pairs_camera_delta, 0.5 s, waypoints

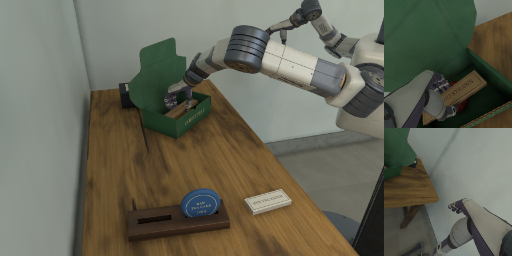R 364 -365 1375, -14 80 58, -82 -42 39, 96, tips 15 -12 123, 21 106 124, 4 106 125, -13 107 122, -28 104 102. L -45 -83 1210, 0 86 50, 85 27 -46, 40, tips 15 -18 124, 21 -73 125, 4 -73 125, -13 -73 122, -28 -70 109. Base. Camera 607, 0 -86 -51

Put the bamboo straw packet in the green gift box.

R: position x=+0 y=+3 z=+2 thumb thumb_x=+0 thumb_y=+0 thumb_z=+0 index index_x=+0 index_y=+0 index_z=+0 middle middle_x=+0 middle_y=+0 middle_z=+0 ring ring_x=+0 ring_y=+0 ring_z=+0 little little_x=+0 little_y=+0 little_z=+0 | L: position x=+0 y=+4 z=+3 grip=-15 thumb thumb_x=+1 thumb_y=-12 thumb_z=-2 index index_x=+0 index_y=+7 index_z=-1 middle middle_x=+0 middle_y=+3 middle_z=-1 ring ring_x=+0 ring_y=+1 ring_z=+0 little little_x=+0 little_y=+0 little_z=+0 | base forward=+0 left=+0 turn_left=+0.0
